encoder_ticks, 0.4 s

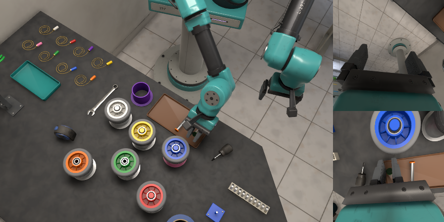R joints -31 72 65 -61 49 90, 807 133 89, 49 -19 -85, -35 -94 1, 18. L joints 3 32 93 -24 57 11, 643 375 198, 0 0 -100, 0 -100 0, 94. Camera 1170 122 1032, -41 -10 -91, -26 97 1
1701,2865,2787,1354,2602,3069,18,2079,2409,3104,1774,2694,2170,94

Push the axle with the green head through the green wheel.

1692,2778,2834,1330,2571,2988,17,2079,2409,3104,1773,2694,2170,94
